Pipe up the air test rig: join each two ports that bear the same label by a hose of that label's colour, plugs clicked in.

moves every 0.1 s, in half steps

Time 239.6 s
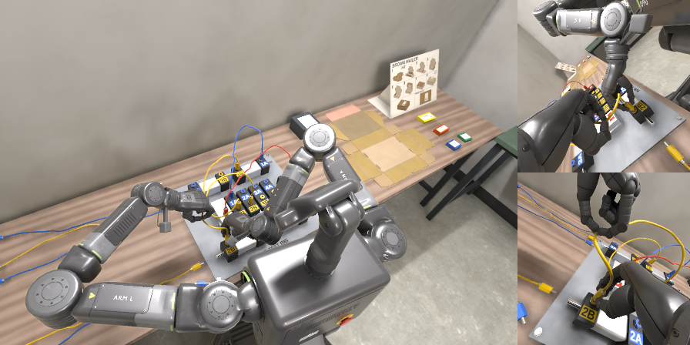C549 R496739378478598495449493586007t515534624i524558625m507555625r490543556l478542551e561657414 L474718382518598507408519465000t518462607i519447608m507455563r490457556l478458551e412672304

R503510499e500526506
R503510499
hold
hold
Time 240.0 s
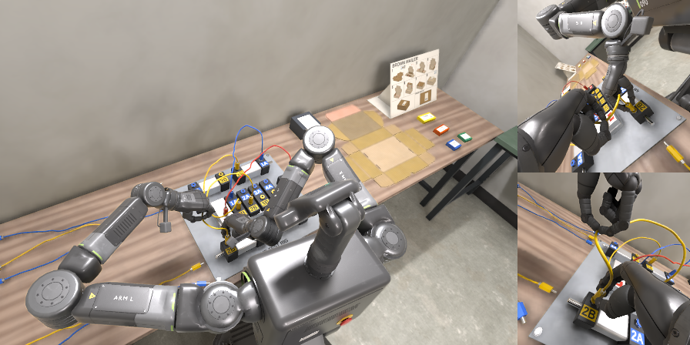C549 R496740378478597495449493586007t515534624i524558625m507555625r490543556l478542551e561660415 L475718382518598507408519465000t518462607i519447608m507455563r490457556l478458551e412672304

R503510499e499518504 Lt501491495i502508495
R503516497e501530509 Lt500500503i500499503m500501503r500501502l501501502
R504520499e500536506 Lt498516510i496481510m500502507r500501504l501501503
R505522498e500534506 Lt495529512i495469511m500501507r500502508l501502507
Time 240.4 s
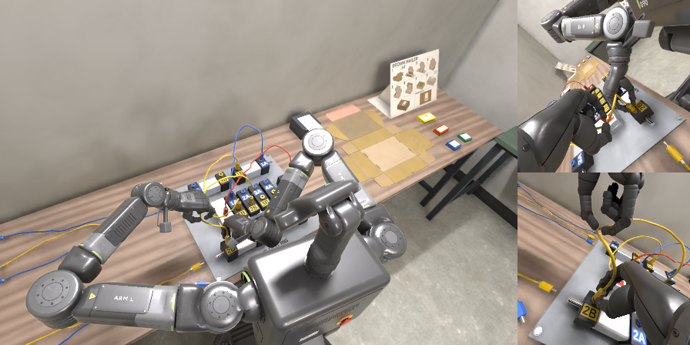C549 R496741378478597495449492586007t515535624i524558625m507555625r490543556l478542551e562664416 L475718382518598507408519465008t517470614i518436616m507457568r490459559l479459553e412672304

R505526498 Lt496525508i496472507m500500506l500501504
R503524497t501519493i498488495m499489494 Lt497517504i498483503m499500506r500500504
R505524498499500497500t502521492i498489496 Lr500500502l500500502
Lm500500502r500500502
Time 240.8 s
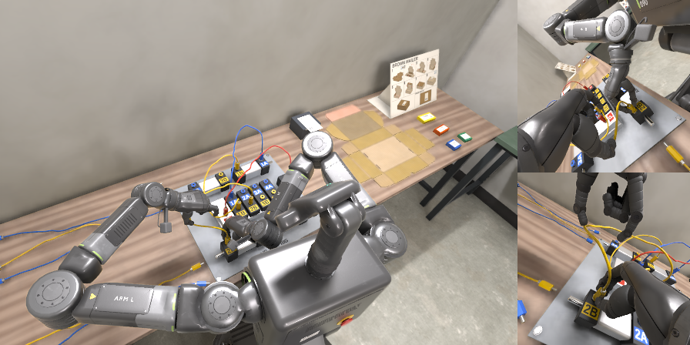C549 R496743378477597496449492586007t516535623i525558625m507555625r490543556l478542551e562667417 L475718382518598507408519465042t513492621i515413621m506457574r490459565l478460558e412672304

hold
R503520499
Ll500501501
hold
Lt501501499
L499500504
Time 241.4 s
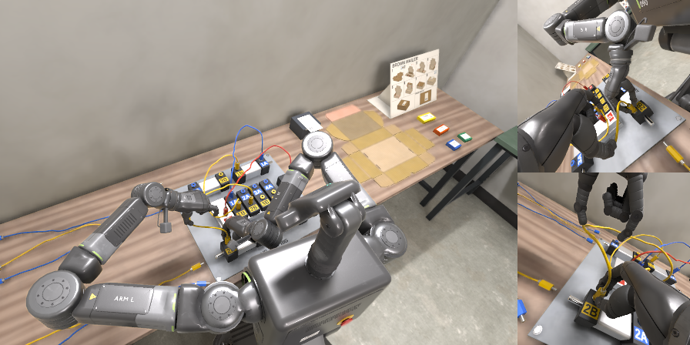C549 R496743378477597496449492586007t516535623i525558625m507555625r490543556l478542551e562667417 L475718382518598507408519465043t514493621i515413621m506457574r490460566l478461559e412672304

Ll501500500
Lt501500500
L501498503
hold
R503516499
R500510500
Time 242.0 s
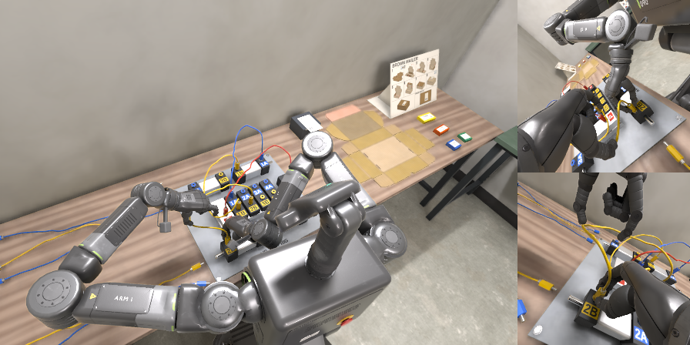C549 R496743378478597496449492586007t516535623i525558625m507555625r490543556l478542551e562667417 L474718382518598507408519465044t515494620i515413621m506457574r490460566l479461559e412672304

R499504502
R499498502
R499496502
hold
R499498502
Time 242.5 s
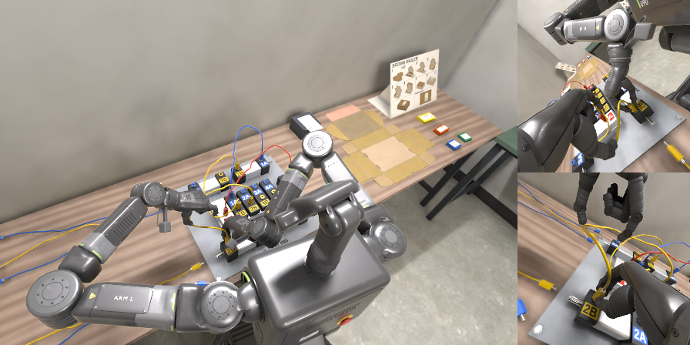C549 R496742378479598495449493586007t516535624i524558625m507555625r490543556l478542551e562666417 L474718383518598507408519465044t515494620i515413621m506457574r490460566l479461559e412672304

hold
hold
R500498500t501511497i499494498m499495498 L502474501
R502500501t500499500i500499500m500499500 L500446500
Ri500501500m500501500 L498416499
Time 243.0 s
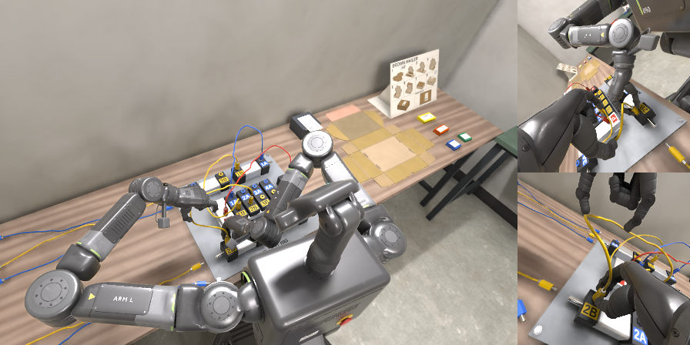C549 R496742378479598495449493586009t516533624i525559626m507555625r490543556l478542551e562666417 L474711382518598507408519465044t515494620i515413621m506457574r490460566l479461559e412671304

R503500499t500499500i500502500m500502500 L495398496
Rt500499500i500503500m500503500 L486388491e503468491
R504496499t500498500i500503500m500504500 L474392484500500500500
R511480504t500491500i499508500m500512500r500500503l500499502 L459396484500494500500
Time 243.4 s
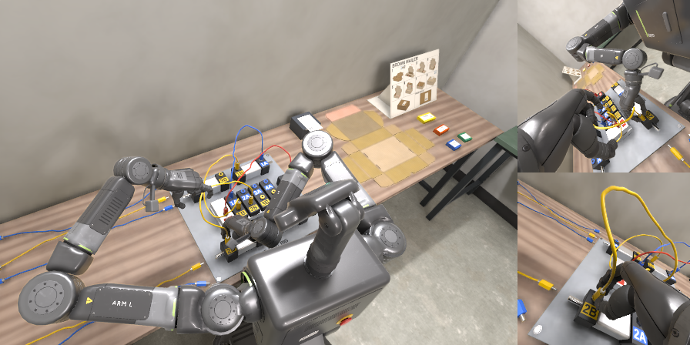C549 R497742378479598495449493586015t515531624i525562626m507559625r490543556l478542551e563667417 L469688380518598507408519465044t515494620i515413621m506457574r490460566l479461559e412665302

R518460510t500492500r500499504l501498505e524464504 L450408485497488501500
R520440515t500496500m500507500r500498507l500499504 L448446497495478502500
R516426516 L450486510495468502500
R508408513r500501503l500500502 L450520516495462502500
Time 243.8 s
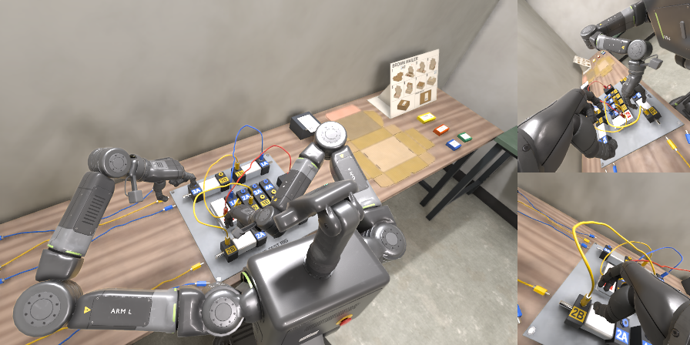C549 R500729381479598495449493586028t515525624i524569626m507568625r490540563l478540556e570658418 L458680380516598508416517448044t515494620i515413621m506457574r490460566l479461559e413664298

R504394508r500500502e539430490 L447536518495460502500
R508386501r500500502l501500502e541424485 L445548519492462504500
R513384498e545430482 L445552519494462504500
R520388498r500500501l501500502e549440481 L447554520494462504500
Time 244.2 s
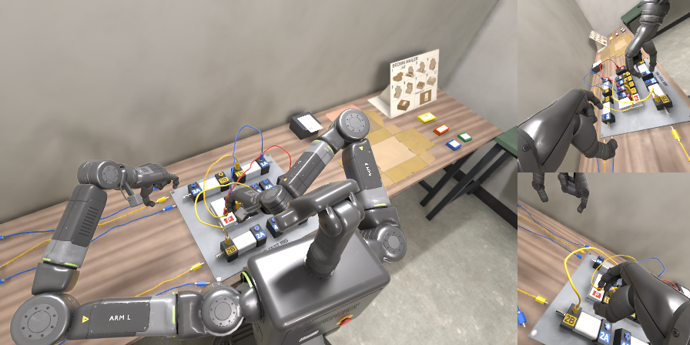C549 R501705381479598495449493586028t515525624i524569626m507568625r490541565l478540558e579643416 L446690384512599507434513426044t515494620i515413621m506457574r490460566l479461559e413667293

R522386499e553446482 L447554520495462502500
R519386511498494499500r500499501e562458486 L444554521495462502500
R515396529498488499500l500499501 L445554519494462504500
R508420556496478501500 L444556521494462504500
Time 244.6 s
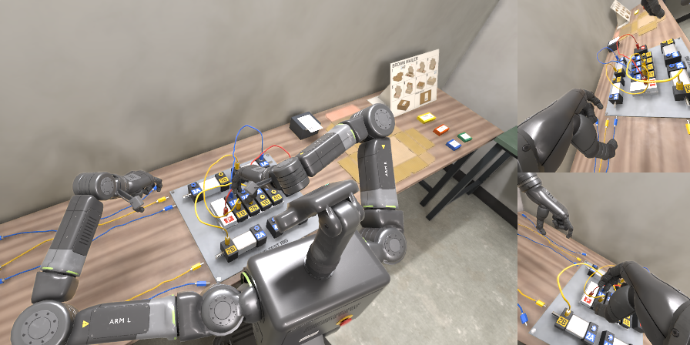C549 R504682385479598493444494582028t515525624i524569626m507568625r490540566l479539560e592635413 L433702388509600505457508410044t515494620i515413621m506457574r490460566l479461559e413670290

R500448578494468500500 L446556521494462504500
R495476594494462500500 L446554521494462504500
R492492597495460502500 L443554523494462504500
R491500592495462502500 L444554521495462502500
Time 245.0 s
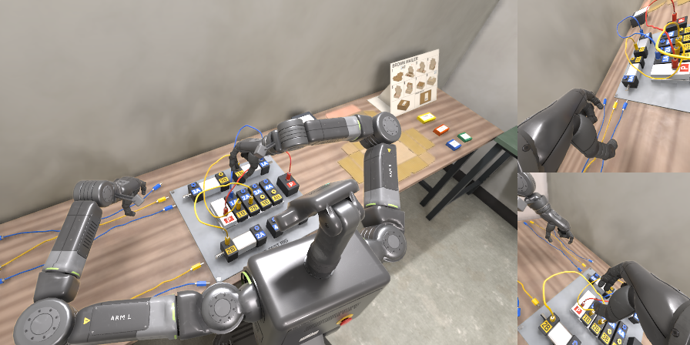C549 R503678404482597483424497565028t515525624i524569626m507568625r490540566l478539560e604646419 L421714392506600502483503401044t515494620i515413621m506457574r490460566l479461559e412672290

R492500590496462501500e511550517 L445554519495462502500e498498512
R492498590496462501500e495544515 L443554518494462504500e496498518
R492498590496462501500e482544515 L444552521494462504500e497500522
R493500587496462501500e468538512 L445556519494462504500e498502531
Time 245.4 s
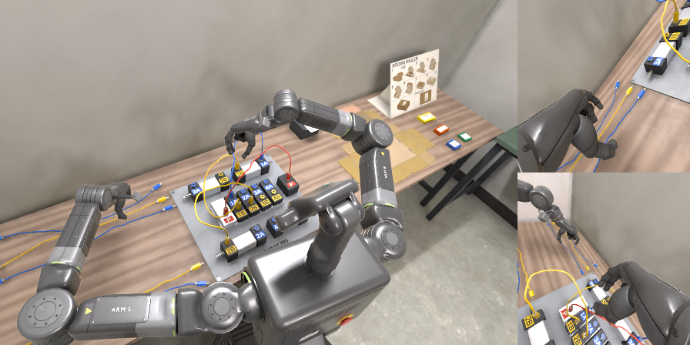C549 R500678423488596474409500542028t515525624i524569626m507568625r490540566l478539560e604656423 L408726396504600499511499401044t515494620i515413621m506457574r490460566l479461559e412672294

R493500580496466501500e461530510 L445554519496462505500e498500531
R494498559497474501500e462522506 L447552518496464505500
R497498539499482502500e472514503 L452546517495466502500
R500498517499490502500e487502500 L464532513497474503500
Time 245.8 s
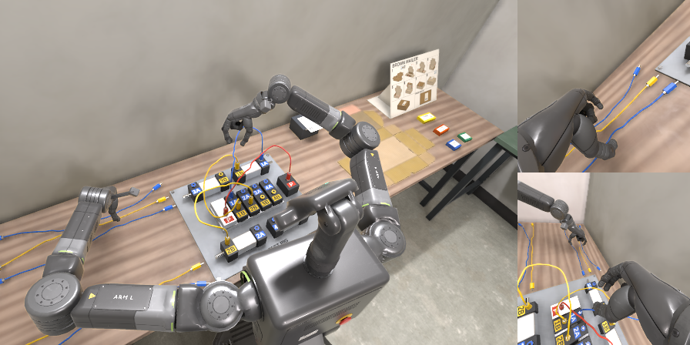C549 R498678434492595470403500525028t515525624i524569626m507568625r490540566l478539560e596661424 L397737400503600496536495407044t515494620i515413621m506457574r490460566l479461559e412672301

R504498506e494498500 L478520507499482504500
L491510501499492502500
hold
hold
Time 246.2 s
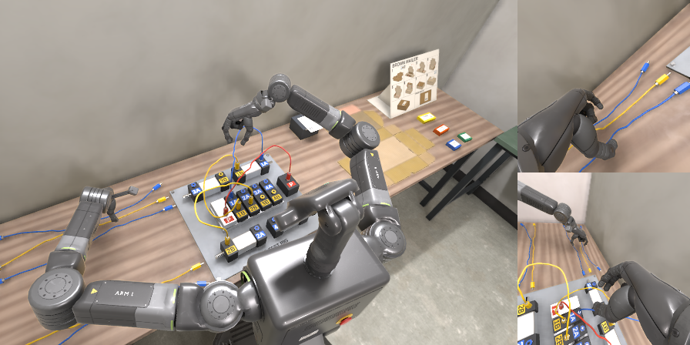C549 R499678434492595470403500525028t515525624i524569626m507568625r490540566l478539560e596661424 L394740400502600495541495409044t515494620i515413621m506457574r490460566l479461559e412672304

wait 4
L505496498
hold
hold
hold
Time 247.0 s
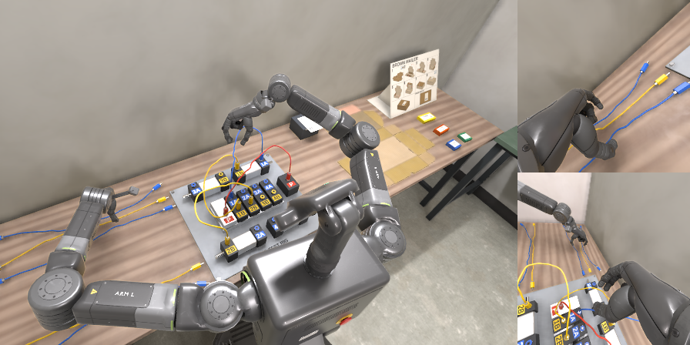C549 R499678434492595470403500525028t515525624i524569626m507568625r490540566l478539560e596661424 L395740400502600495541495409044t515494620i515413621m506457574r490460566l479461559e412672304

Rt500494501i500506500m500506500 L501504498t500496494i500505491
Rt500492501i500508500m500509500 L501512498t501489486i501511486
Rt500493500 L503524499500502500500t501489487i501511488
L503532499500504500500t501490493i501510495
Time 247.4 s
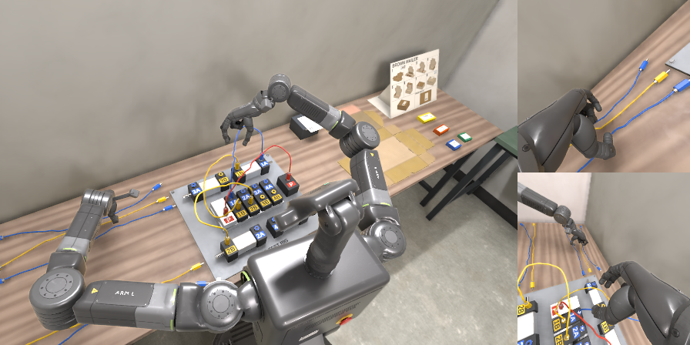C549 R499678434492595470403500525044t515518625i524576626m507577625r490540566l478539560e596661424 L395744400502600495540495409026t516482607i516425608m506457574r490460566l479461559e412673304

L503542499500504500500t501491498i501509499
L503550499500506500500t501490500i501505500
L502552501500506500500i501505500
L502550501500504500500t499503500i500501500
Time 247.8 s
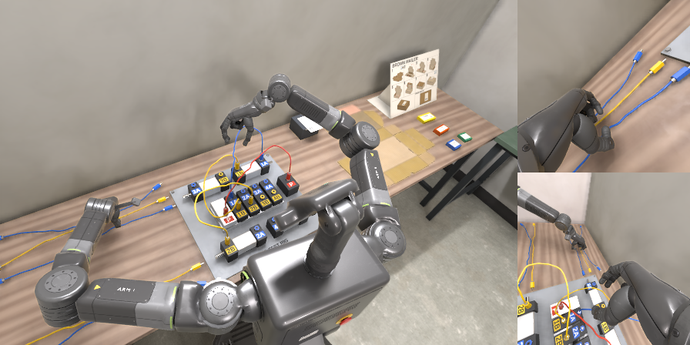C549 R499678434492595470403500525045t515517624i524577626m507577625r490540566l478539560e596661424 L395754401502600495537495407012t517472607i518433608m506457574r490460566l479461559e412676307

L501544498500504500500t500503499i501505499m500500498r500500499l500500499
L501538498t500501500i500502500m500499500r500500501l500500501
L503532499t501497500m500500501l500500501
L504526499t501496500r500500501
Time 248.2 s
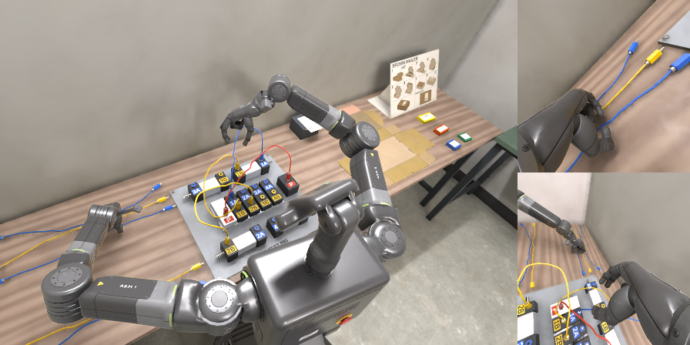C549 R499678434492595470403500525045t515517624i524577626m507577625r490540566l478539560e596661424 L395763400502600495535494407012t517473607i518435608m506457574r490460567l479461560e412680309

L503518499501502503500t500498499i500503499m499500500r500500499l500500499
L501514498t500499500i500501500r500500499l500500499e501500509
L501510498500500500500t500499500i500502500
L502506501i500499500
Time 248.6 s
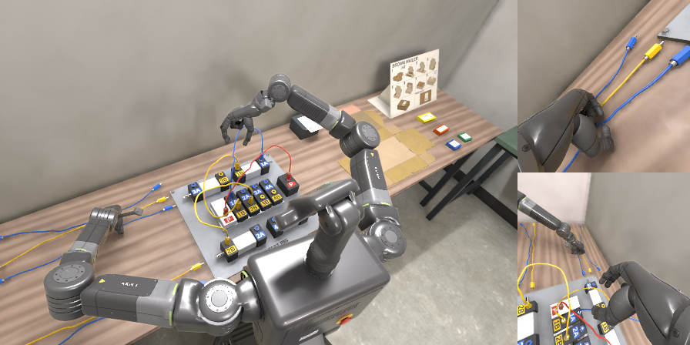C549 R499678434492595470403500525045t515517624i524577626m507577625r490540566l478539560e596661424 L394766400502600495535495406010t517471606i518437608m506457574r490460566l478461559e412680311

Li500499500m501500501l500500501
hold
Li500498501
hold
Lt500497500i500501501
Lt500495500i500504501
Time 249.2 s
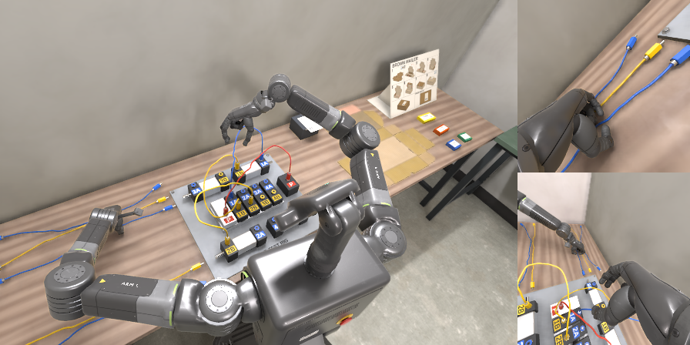C549 R499678434492595470403500525045t515517624i524577626m507577625r490540566l478539560e596661424 L394766400502600495535495406009t518470606i518437607m507457575r490460566l478461560e412680311

hold
L503502497t500497500i501505500
Lt500498500i501506500
hold
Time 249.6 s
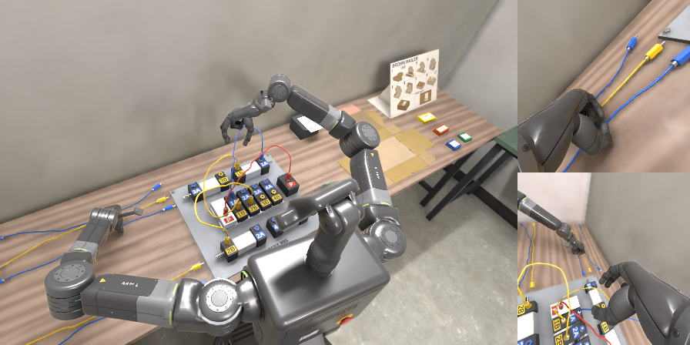C549 R499678434492595470403500525045t515517624i524577626m507577625r490540566l478539560e596661424 L394766401502600496535495406002t518465606i518440609m507457575r490460566l478461560e412680311

Lt500498500i501506499
Lt500498500i501506499
Lt500498500i501506499
Lt500498500i501506499
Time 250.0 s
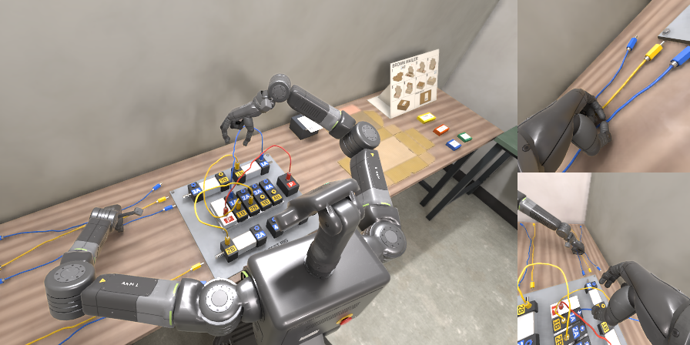C549 R499678434492595470403500525045t515517624i524577626m507577625r490540566l478539560e596661424 L394766401502600496535496406000t518463606i519445609m507457575r490460566l478461560e412680311

Lt500497500i501506499
Lt500497500
Lt500496500i500505499
Lt500495499i500501499
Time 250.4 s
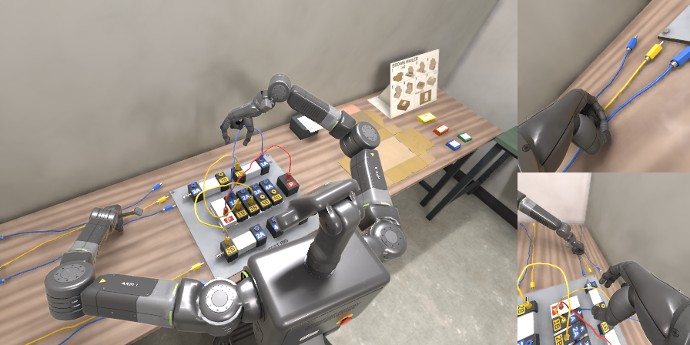C549 R499678434492595470403500525045t515517624i524577626m507577625r490540566l478539560e596661424 L394766401502600496535495406000t517461607i519448609m507457575r490460566l478461560e412680311

L504500495t500499499i500502498
L502480494t501496497i501506496m500500498r500500499l501500498
L501450496t501493496i502509495m500500497r500500497
L503414499t501491495i502510494m500500497l501499497
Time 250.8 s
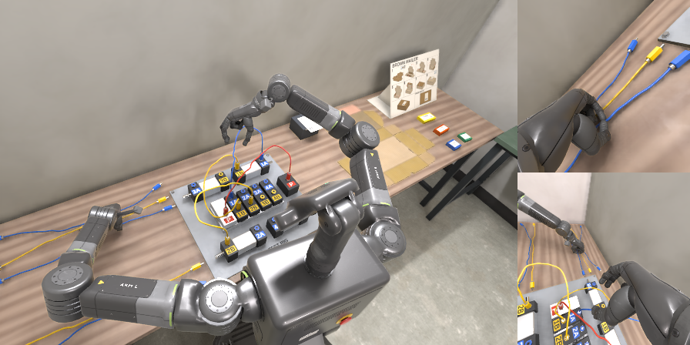C549 R498678435492595470403500525045t515517624i524577626m507577625r490540566l478539560e596661424 L394762400502600495535495406000t518461607i520448609m507456573r490460564l479461559e412679309

L504390499m500500497r500500497
L509380499502504501500m500500497r500500497l501500497
L513380498504506499500m500500497r500500497l500500498e499470472
L518382496505510498500m500500497r500500497l500500498e500472470
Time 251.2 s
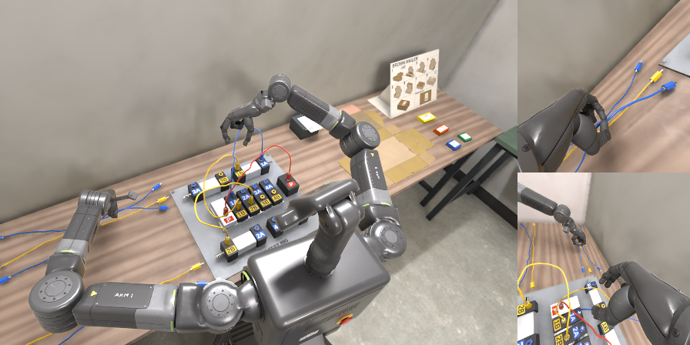C549 R499678434492595470403500525045t515517624i524577626m507577625r490540566l478539560e596661424 L395739400501600497533496406000t518461607i520448609m507456569r490460561l479460555e412673302

L525384494508514496500m500500497r500499497l500500498e500480470
L533388490510518495500m500500497l500499498e504486472
L539386490515522494500m500500497r500499498l500499498
L546390490517528495500m500500497r500499498l500499498
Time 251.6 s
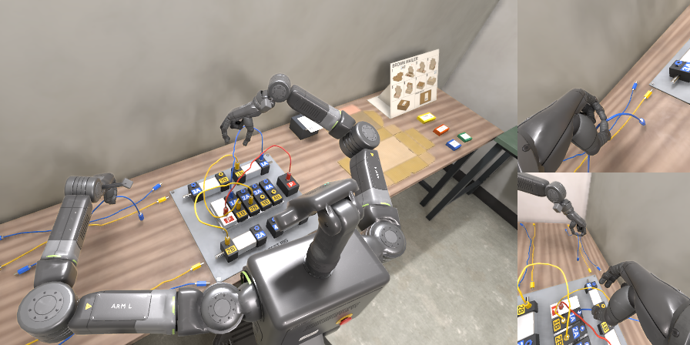C549 R499678434492595470403500525045t515517624i524577626m507577625r490540566l478539560e596661424 L402715399504600504521503402000t518461607i520448609m507456565r490459558l479459553e412670296

L550394490517530493500m500499498
L553396489520530492500r499499499l500499499
L553400489520530492500m500499499r499499499
L551406488517530493500
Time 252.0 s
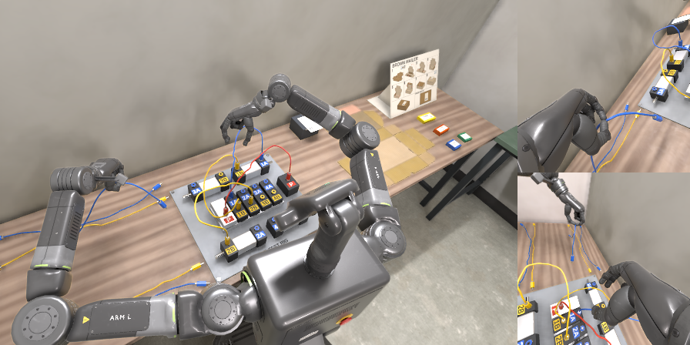C549 R499678434492595470403500525045t515517624i524577626m507577625r490540566l478539560e596661424 L412693398511598517499517401000t518461607i520448609m507455563r490458556l478458551e413669291

L546414490517526495500
L541422491515522494500r500499500
L539428492512520496500e502486501
L536434493510518495500e502482507
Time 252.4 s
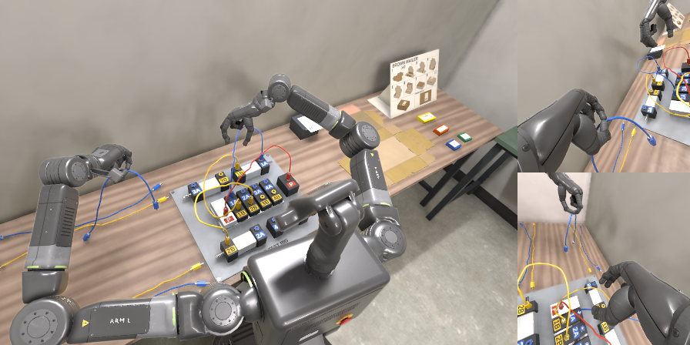C549 R499678434492595470403500525045t515517624i524577626m507577625r490540566l478539560e596661424 L421677396517595525483528405000t518461607i520448609m507455563r490457556l478458551e413667291

L532442494508516496500
L530448493508514496500
L530446493510512497500
L532440492510514497500
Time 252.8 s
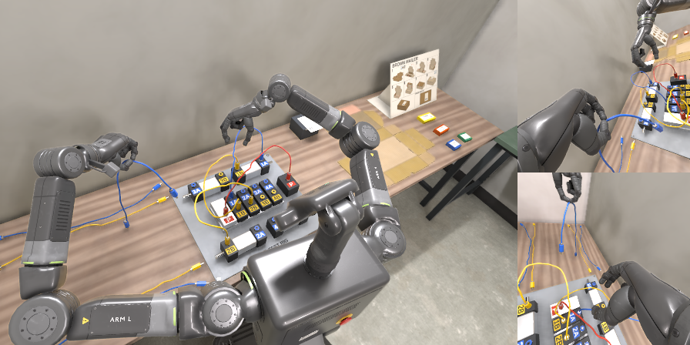C549 R499678434492595470403500525045t515517624i524577626m507577625r490540566l478539560e596661424 L427665396523593529474534410000t518461607i520448609m507455563r490457556l478458551e413665293

L537430492510516497500
L545416492512520496500
L552404491513522494500e505470523
L556398490515522494500e507460528
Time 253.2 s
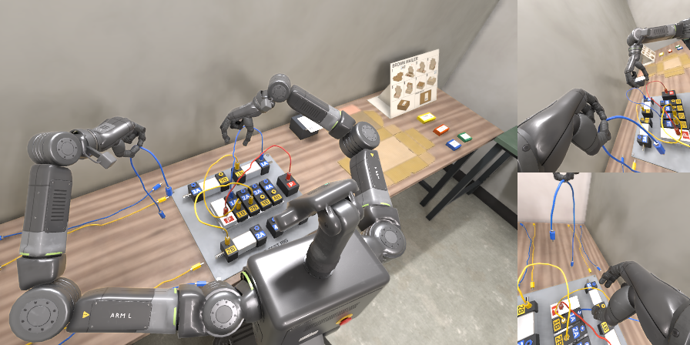C549 R499678434492595470403500525045t515517624i524577626m507577625r490540566l478539560e596661424 L436649394529590533463542417000t518461607i520448609m507455563r490457556l478458551e413660297

L557396488514522496500
L555398487514522496500
L555398489515522494500
L554400491513520494500
